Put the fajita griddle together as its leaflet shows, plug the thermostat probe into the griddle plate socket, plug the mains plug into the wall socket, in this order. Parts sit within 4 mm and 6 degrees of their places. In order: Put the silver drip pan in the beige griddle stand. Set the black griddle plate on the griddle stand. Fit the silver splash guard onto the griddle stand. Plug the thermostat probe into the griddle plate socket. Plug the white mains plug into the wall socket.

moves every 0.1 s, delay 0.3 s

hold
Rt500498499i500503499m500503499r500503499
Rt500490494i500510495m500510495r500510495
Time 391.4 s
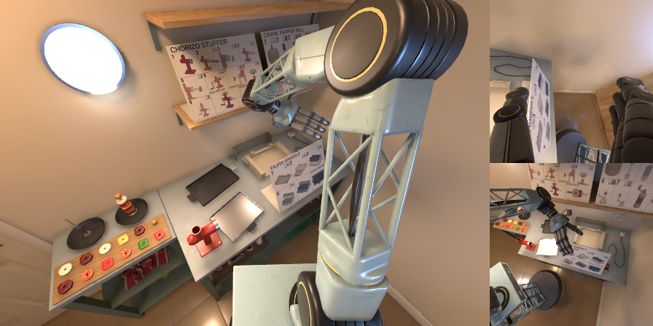C546 R567614416584554506535456417152t500408676i530590678m500590678r470590678e547518319

Rt500481487i500520488m500520488r500520488
Rt500476482i500523485m500523485r500523485
Rt500480484i500519486m500519486r500519486
hold
Ri500505496m500505496r500505496
hold
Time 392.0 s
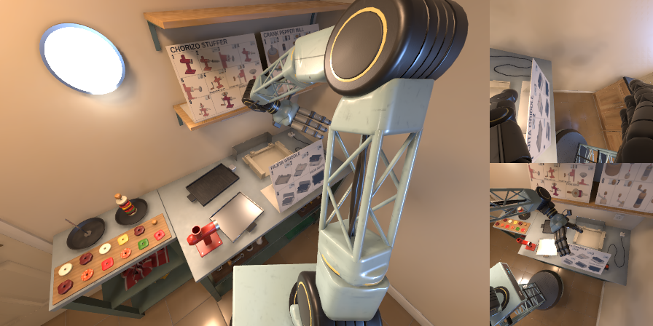C546 R567614416584554506535456417152t500389663i530611666m500611666r470611666e547518319

Rt500499499
R499503506501496500500
R496508515504491499500
R492516527507483499500
R487524539509474498500
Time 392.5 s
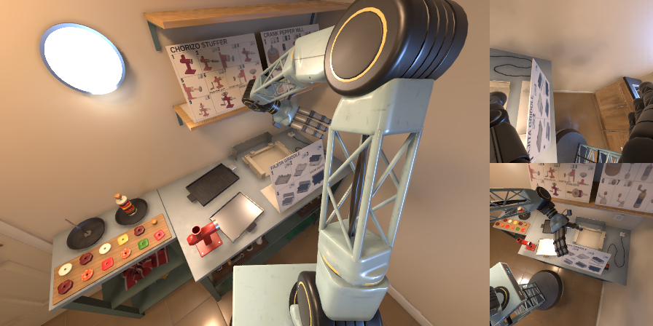C546 R567614416584554507535456417152t500380656i530619660m500619660r470619660e547518319

R481530542508467497500
R476532539504462494500
R469534530500461493500
R465535521498460491500
R460537511496461491500
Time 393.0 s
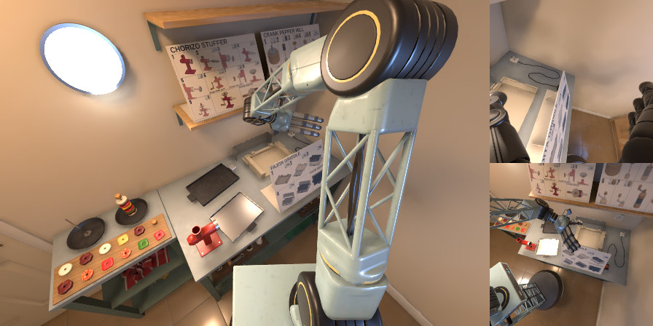C546 R561624433576549544563462432152t500380656i530619660m500619660r470619660e546518320

R457539503493461490500
R453539495492462490500
R452540487491463489500
R452539480491464490500
R452538476491465490500e511505509
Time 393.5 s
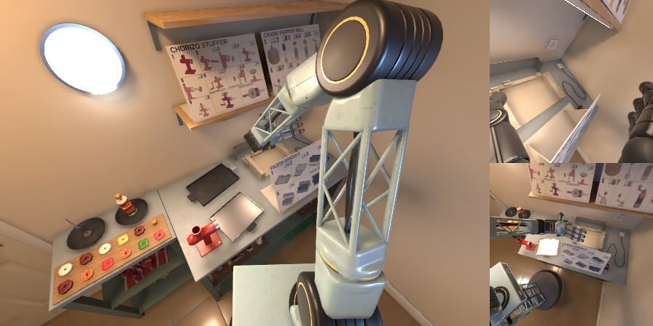C546 R541642442541544580583446487152t500380656i530619660m500619660r470619660e545520324

R454536472492466490500
R454535468492466490500
R456534464491467490500
R457533461491468490500
R460533459492468489500
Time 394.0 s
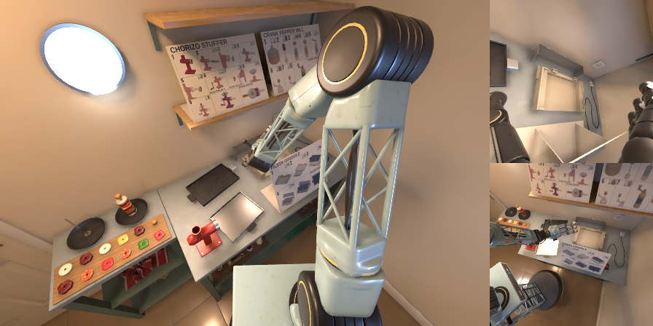C546 R516662431501553585562433541152t500380656i530619660m500619660r470619660e548523328

R462533458492467488500
R465534459490466486500
R470537462489467483500
R479537469489471482500
R489536476489476482500e481508510
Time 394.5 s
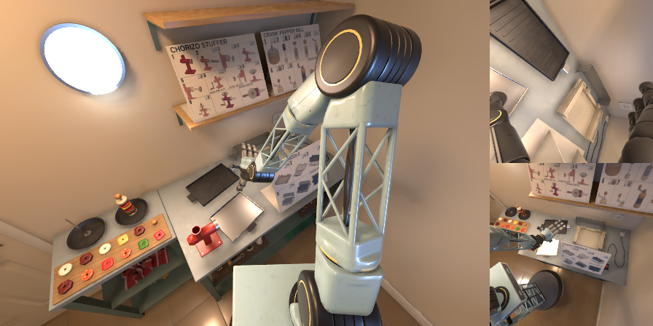C546 R495679411470567568514433573152t500380656i530619660m500619660r470619660e549526333

R496534482488480482500e474509508
R503534483487482482500e466509507
R506535482486483481500e458511507
R510537479484484481500e454515508
R515538474482485481500e456520511
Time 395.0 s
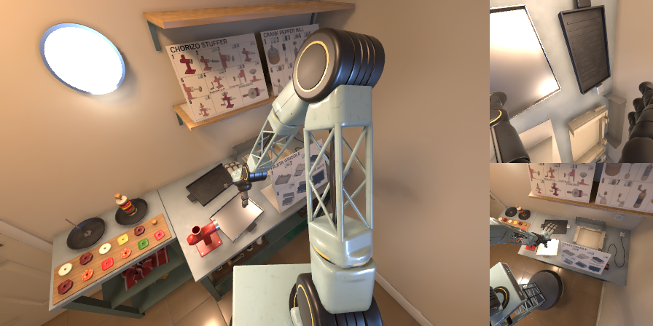C546 R488697397471587539461452579152t500380656i530619660m500619660r470619660e540530338

R517537471481485482500e461523513
R517530476485488484500e468521513
R511521484490492489500e477516509
R504508493495497495500e488507503
R502503496498499498500e494503500
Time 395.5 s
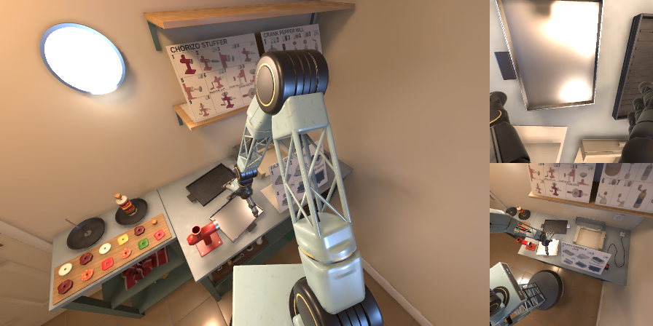C546 R495716384493600506430491571152t500380656i530619660m500619660r470619660e522538343

hold
hold
R500501501
R500508501
R501516501
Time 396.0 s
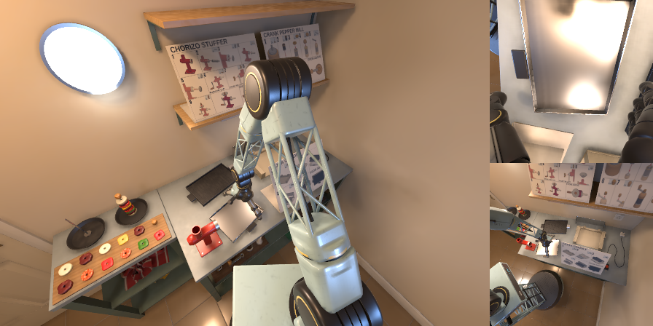C546 R497720381500600500427500568152t500380656i530619660m500619660r470619660e516542345

R501523502500501500500
R501525502t500502502i500498501m500498501r500498501
R500522502t500505505i500494503m500494503r500494503
R500516501t500508508i500491506m500491506r500491506
R501509501t500511509i500489507m500489507r500489507
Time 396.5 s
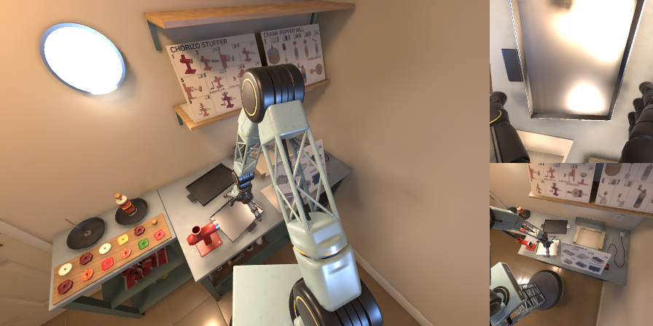C546 R497727382500600500427500569152t500380656i530619660m500619660r470619660e514547349

Rt500512509i500489508m500489508r500489508
Rt500507505i500493505m500493505r500493505
Rt500501500i500499500m500499500r500499500
Rt500512506i500494502m500494502r500494502
Rt500525512i500488506m500487506r500487506
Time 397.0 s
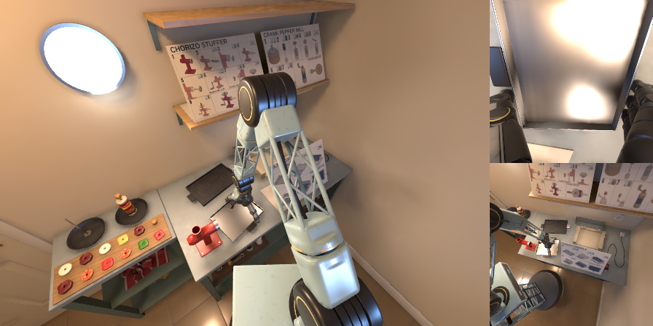C546 R497732382500600500427500569152t500390665i530607668m500607668r470607668e512552353

Rt500536515i500482508m500481508r500481508
Ri500482508
Rm500482508r500482508
hold
hold
R499491501
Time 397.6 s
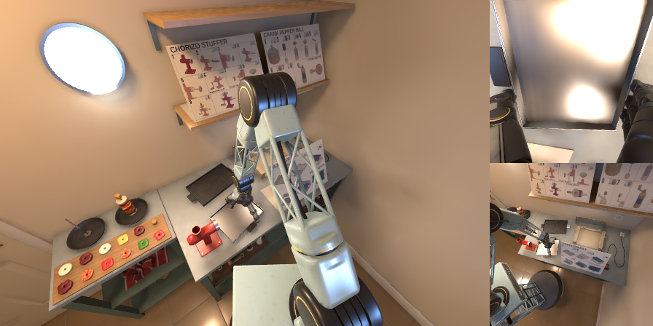C546 R498732382500600500427500569152t500392666i530605668m500605668r470605668e512552353

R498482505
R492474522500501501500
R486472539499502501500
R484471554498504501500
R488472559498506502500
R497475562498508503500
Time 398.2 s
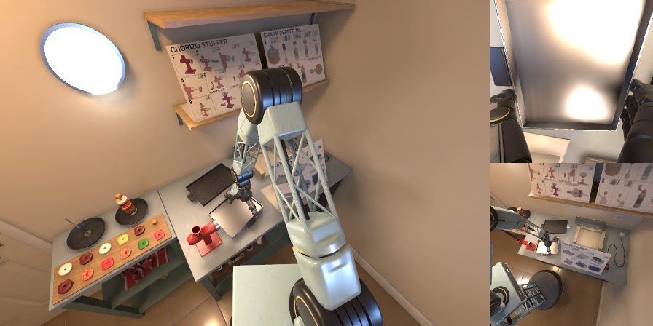C546 R496725388500600500428500569152t500392666i530605668m500605668r470606668e514549351

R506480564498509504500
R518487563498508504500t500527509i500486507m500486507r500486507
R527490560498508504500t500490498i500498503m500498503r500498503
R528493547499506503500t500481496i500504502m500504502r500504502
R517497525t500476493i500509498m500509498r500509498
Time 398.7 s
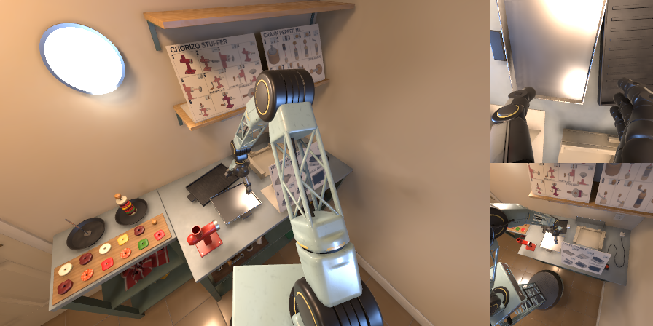C546 R493713418496600497437500577143t500423679i530589675m500589675r470589675e522551355

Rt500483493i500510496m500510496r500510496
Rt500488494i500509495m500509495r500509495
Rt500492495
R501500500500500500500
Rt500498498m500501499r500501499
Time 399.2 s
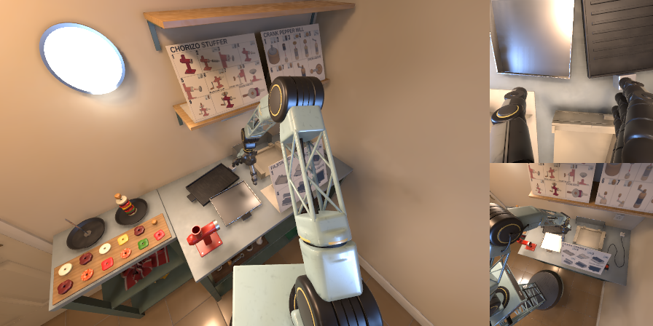C546 R502711433493600495442500581152t500403674i530596676m500596675r470596675e532557363

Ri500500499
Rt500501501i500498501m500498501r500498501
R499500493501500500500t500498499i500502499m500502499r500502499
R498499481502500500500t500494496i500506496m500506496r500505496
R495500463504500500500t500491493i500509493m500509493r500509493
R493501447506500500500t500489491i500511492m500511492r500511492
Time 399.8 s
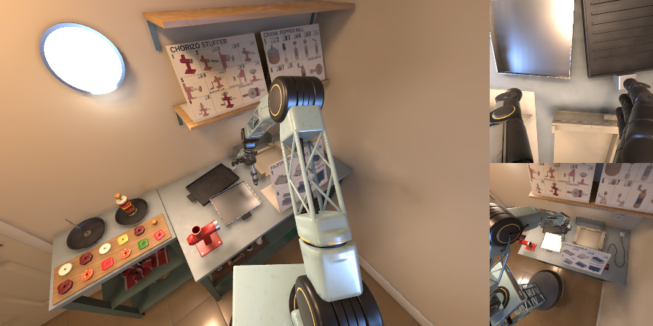C546 R502711433493600495442500581152t500398670i530600673m500600673r470600673e532557362

R492506439507500499500t500488490i500512492m500512492r500513492
R492510438507500499500t500490491i500511493m500511493r500511493
R493512450505500499500
R495511466503500500500t500496496
R498507483501500500500i500501499
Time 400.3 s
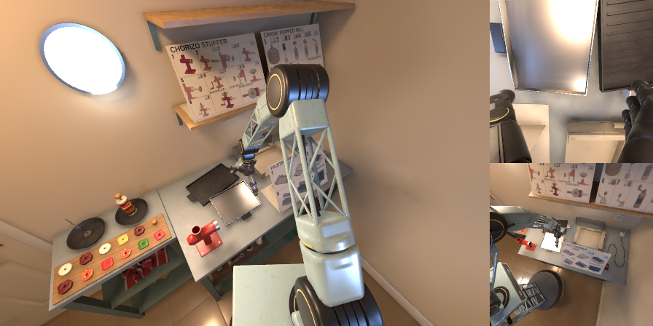C546 R499712414493600503442493581152t500387662i530612664m500612665r470612664e528546353

R499504493
hold
R500500500
hold
hold
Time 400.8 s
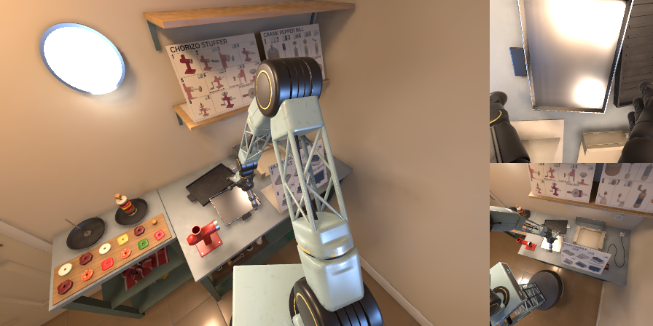C546 R497716399493599509442489581152t500381656i530619660m500618660r470618660e522543348

R500501500
R500509500
R500517500
R500524500500500499500
R499526500t500502502i500498501m500498501r500498501
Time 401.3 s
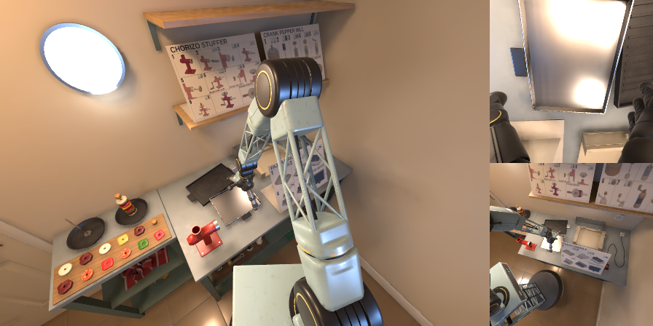C546 R497716399493599509442489581152t500381656i530619660m500618660r470618660e522543348

R499524500t500505505i500494503m500494503r500494503
R501518500t500508508i500491506m500491506r500491506
R501510500t500511509i500489507m500489507r500489507
Rt500512509i500489508m500489508r500489508
Rt500507505i500503498m500504497r500493505
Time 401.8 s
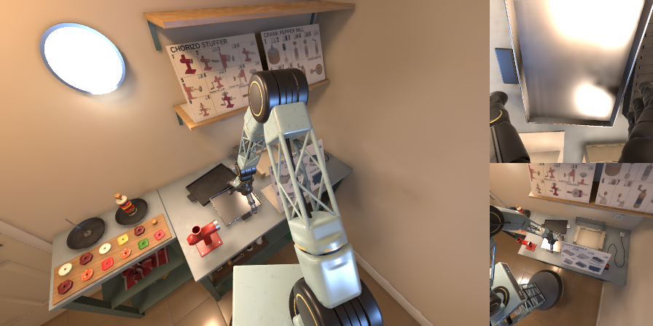C546 R497727399494599508442490581152t500382657i530616661m500616662r470616661e518551354

Rt500504504i500507495r500495504
Rt500501501i500497501m500497502r500499500
Rt500511506i500488507m500487508r500494502
Rt500524510i500481510m500480511r500488505
Rt500529511i500483508m500482508r500486506
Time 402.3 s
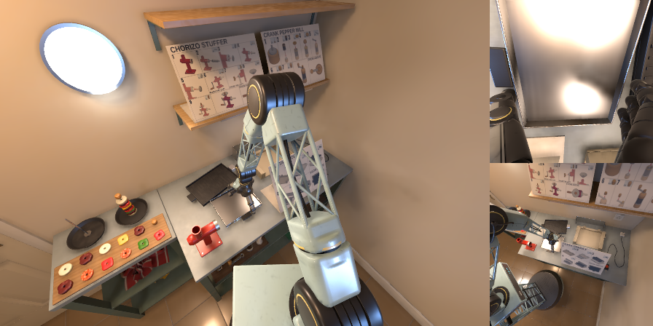C546 R497730399494599509442490581152t500393667i530610665m500611665r470603670e517553356

Rm500488505r500490504
Rt500492497i500506499m500506498r500507498
R499503501t500484494i500510497m500511496r500511496
Rt500481492
R501500499t500490496i500501500m500501500r500501500
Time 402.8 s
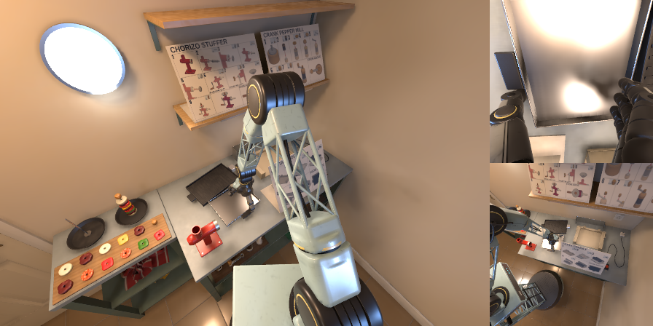C546 R497729399495600508442491581152t500411675i530590675m500590676r470589676e517553356

R500498499t500493495i500502499m500502499r500502499
R500497500t500492493i500505496m500505496r500505496
Rt500490491i500509494m500509494r500509494
Rt500486488i500511492m500511492r500511492
Rt500491491i500512492m500512492r500512492
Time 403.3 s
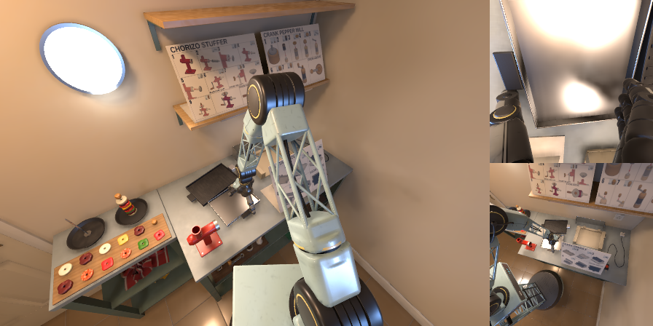C546 R497730399494599509442490581152t500393668i530599673m500599673r470599673e517553356

R500497500i500512492m500512492r500512492
R500489500i500508495m500508495
R500481500t500499499
R500476501r500502499
R500477500
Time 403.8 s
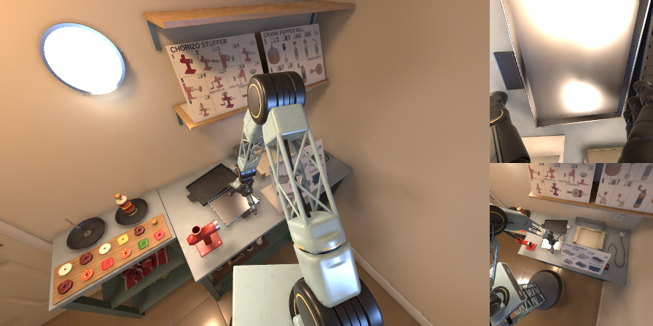C546 R497729399494599509442490581152t500381656i530615663m500614663r470614663e518552355

R500480501
R500486500
hold
hold
hold
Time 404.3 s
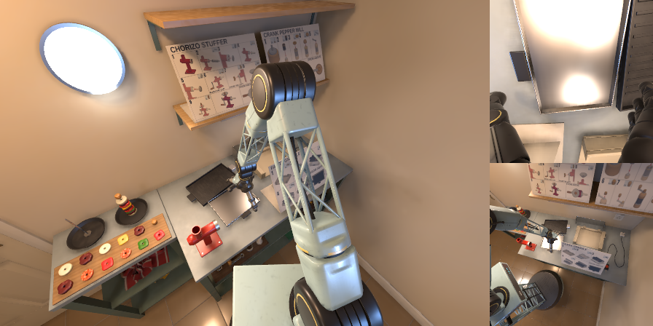C546 R497719399494599509442489581152t500380655i530618660m500618660r470619660e520545349

R490503504501498500500
R480505508501497501500
R468509512501495501500
R464511514501495501500
R467515513502495501500
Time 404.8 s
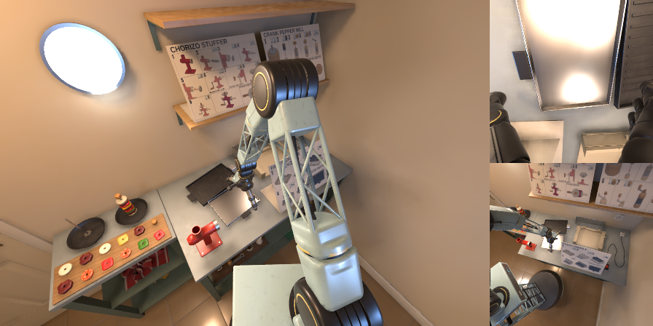C546 R495717399494599509441489580152t500380655i530618660m500618660r470619660e520544349

R476519509502496501500
R488524504
R498525499
R506517493
R511507487
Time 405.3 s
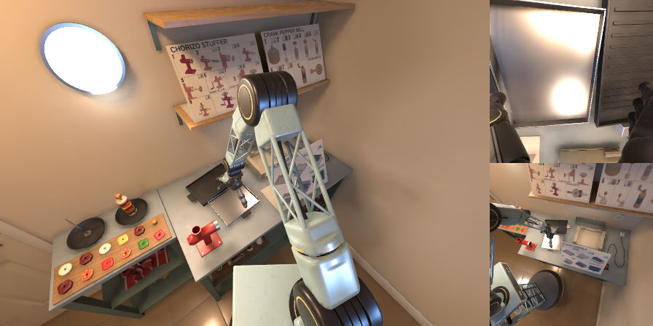C546 R480724405492599510435487575152t500380655i530618660m500618660r470619660e511552353

R514500484
R514499484
R512497487
R510492490
R508483494499500499500
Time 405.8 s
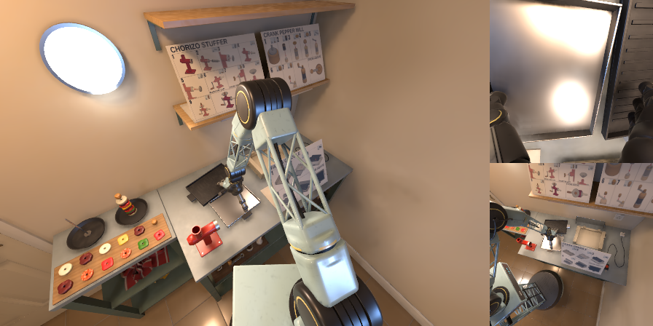C546 R482731402491599511435486575152t500380656i530618660m500618660r470619660e511556356

R508476498497501498500
R515478497495502496500
R524485495493502495500
R525491494493502495500
R521494496494502495500
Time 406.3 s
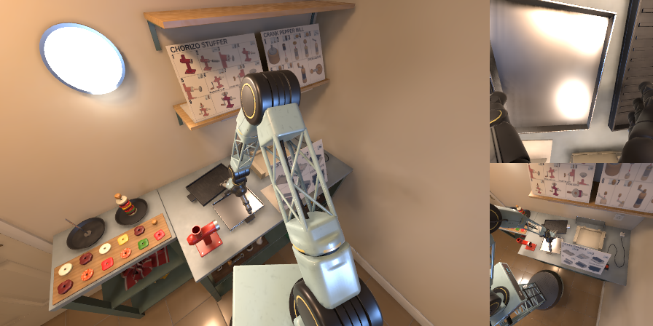C546 R488725397493599510435488575152t500380656i530618660m500618660r470619660e514550352

R512497497
hold
R501500500
hold
hold
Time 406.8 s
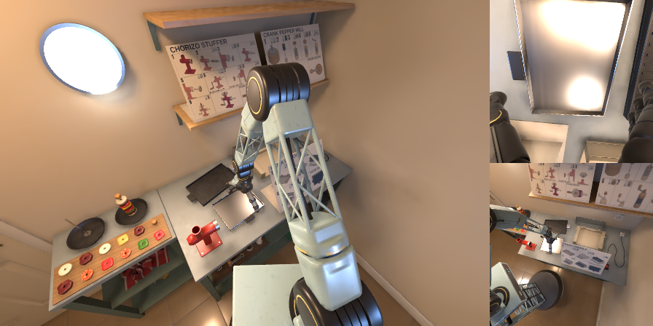C546 R498720395500600501437499578152t500380656i530618660m500618660r470619660e517546350

R500508499
R501516499499500500500
R501524499
R501525500t500502502i500498501m500498501r500498501
R500522499500501500500t500505505i500494503m500494503r500494503
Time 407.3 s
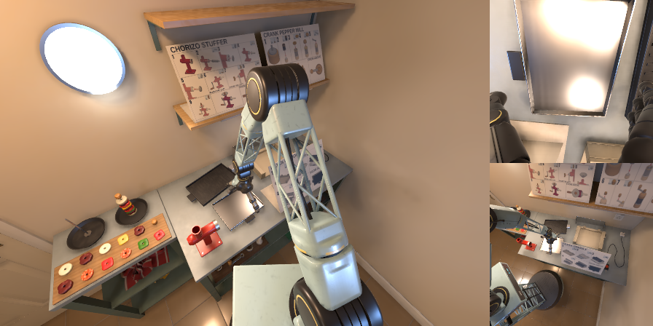C546 R498722395500600500437500578152t500380656i530618660m500618660r470619660e517547350

R500516499t500509508i500491506m500491506r500491506
R500509499t500511509i500489507m500489507r500489507
R501503500t500512509i500489507m500489508r500488508
Rt500506504m500493505r500493505
Rt500504502i500497501m500497501r500498501
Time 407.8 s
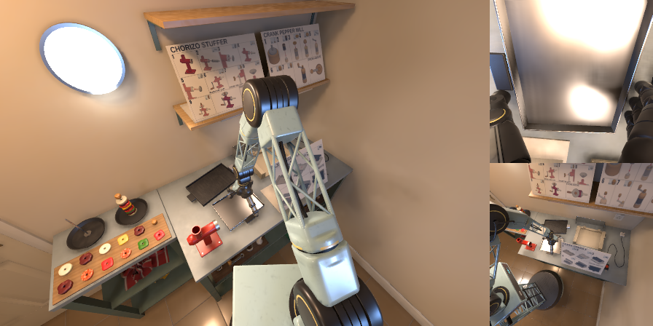C546 R498732394501600499438501578152t500385661i530612665m500611664r470612664e515555356

Rt500517509i500491504m500491504r500492504
Rt500530514i500484507m500484507r500484507
Rt500535515i500482509m500482508r500482508
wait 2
R500495500i500482508
R500490500
R500486500
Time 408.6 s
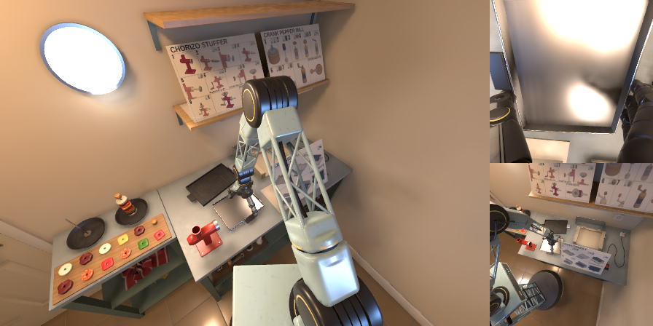C546 R498732394501600499438501578152t500392665i530605668m500605668r470605668e514555357

R500486500
R500490500
hold
hold
hold
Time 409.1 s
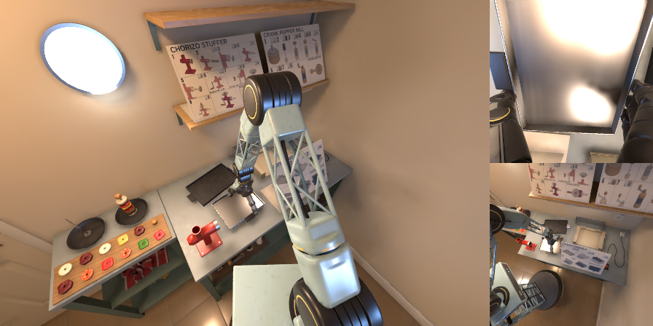C546 R498728394501600500438501578152t500392666i530605668m500605668r470606668e515552354

R500504500
R501509500
R501512501500499501500
R501511501t500524511i500486506m500487506r500487506
R501508500t500508504i500496502m500496502r500496502
R500504499500500500500t500500499i500501500m500501500r500501500
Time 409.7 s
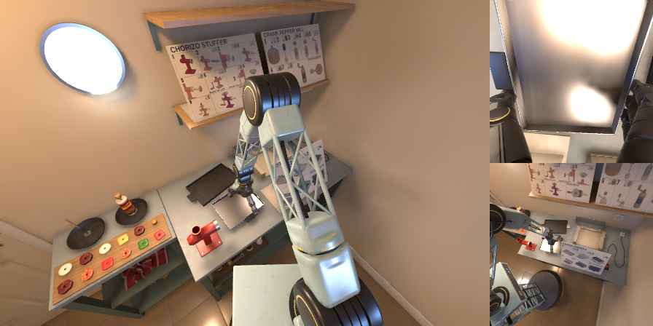C546 R498730394501600500438501578152t500392666i530605668m500605668r470606668e515553355

Rt500500499i500501499m500501499r500501499
Rt500504503i500498501m500498501r500498501
R501502499t500517510i500489505m500490505r500490505
R501503499501500501500t500531514i500483508m500483508r500483508
Rt500536515i500481509m500481509r500481509
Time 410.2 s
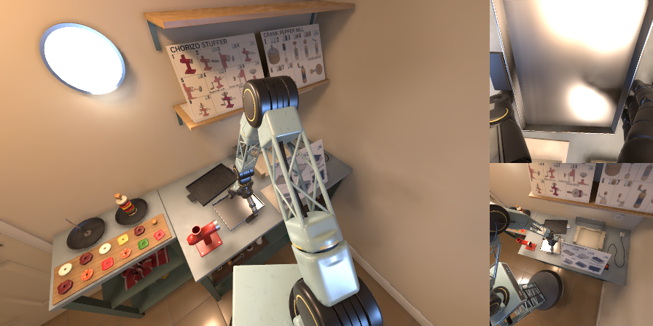C546 R498733394500600500437500578152t500390664i530607667m500607667r470607667e515555357

hold
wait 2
Rt500534514
hold
hold
R501497500
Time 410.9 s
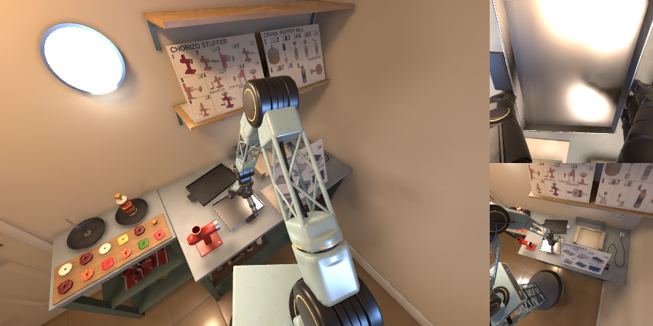C546 R498733394500600500437500578152t500392666i530605668m500606668r470606668e515555357

R501491500
R500486500
R500484499
R499489500
R500495500
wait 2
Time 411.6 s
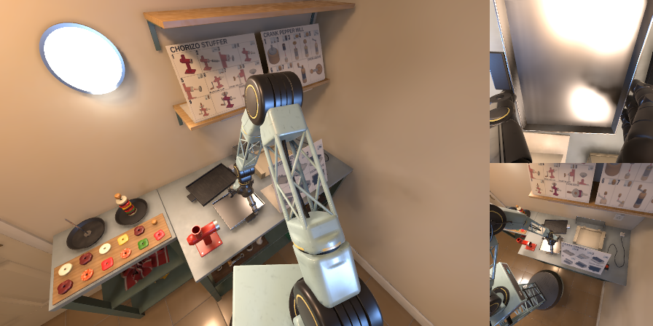C546 R499728394500600501437499578152t500392666i530605668m500605668r470605668e516552354

R498493510
R496486522499501501500
R494480535498502502500
R495479540498502502500
R498479545498502502500
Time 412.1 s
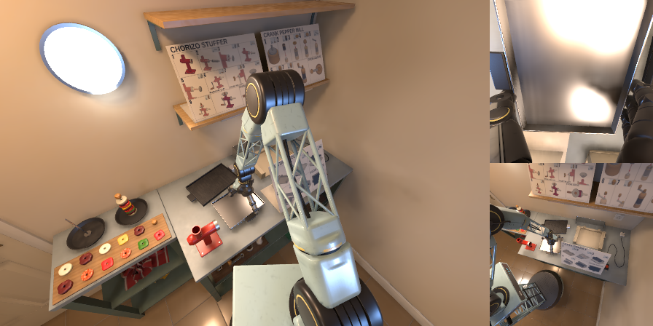C546 R498727395500600501437499578152t500392666i530605668m500605668r470605668e517551354

R501480545498502503500
R507482545498503503500
R513484545498503503500
R517487544498502502500
R522489543499502502500e517514513
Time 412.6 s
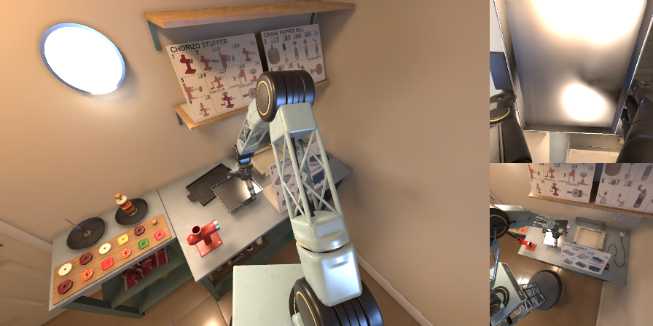C546 R497717415497600498440500580152t500392666i530605668m500605668r470605668e524552357

R527492541499502502500e518515513
R529494539499502502500e521516514
R532495537499501502500
R534497535499501502500
R536498534t500533513i500481508m500482508r500481508
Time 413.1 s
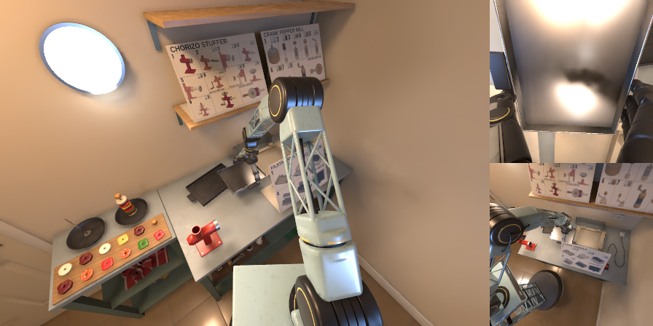C546 R506710437494600495443501582152t500392666i530605668m500605668r470605668e533558364

R537499533500501501500
R538500531
R539500529500501500500
R539501528
R540502529
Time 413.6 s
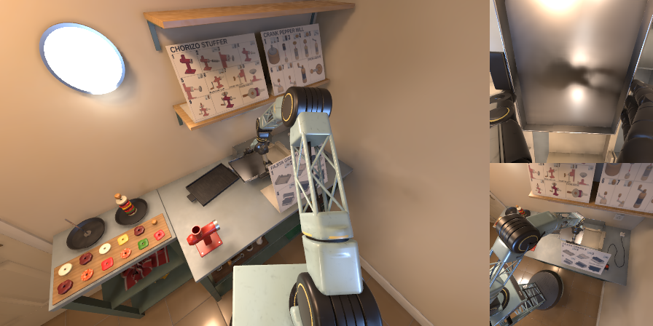C546 R523709455492599493444501583152t500392665i530605669m500605668r470605668e544568371

R540503528
R540502526
R533501521
R524501515
R512501507
